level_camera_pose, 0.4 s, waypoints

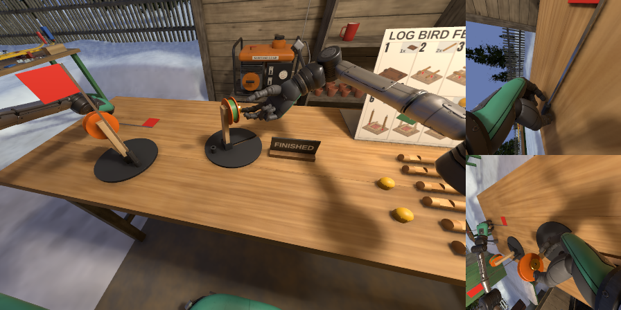R 32 225 405, -92 -1 -40, -18 90 39, 40, tips 15 19 125, 23 74 126, 7 74 125, -10 40 66, -21 39 60. L -569 342 561, -65 74 16, -21 3 -98, 19, tips 14 -23 125, 15 -70 125, 6 -43 74, -10 -40 66, -21 -39 60. Base. Head 11 30. Camera 356, -4 72 69, 100 6 0
R508556351408499460482590539040t500500500i500500500m500500500r500500500l500500500 L358585390435574516479503402019t500500500i500500500m500500500r500500500l500500500 B500500500 E500500

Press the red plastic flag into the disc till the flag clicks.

R508556351408499460482590540041i500499500m500499500l500501499 L358587390435574517478503402019t503499500i499499500 E499500
